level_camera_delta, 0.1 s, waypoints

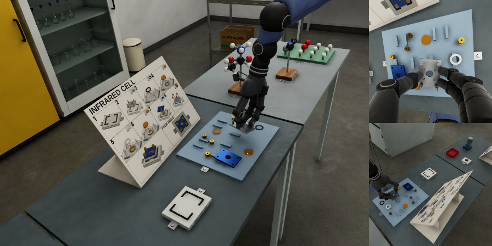R 155 612 867, -24 97 -10, 68 24 69, 32, tips 0 -27 177, 15 27 179, -15 27 178. Camera 684, -6 57 82, 100 10 0

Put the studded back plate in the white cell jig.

R463472444506532529486t500517495i500487496m500487496
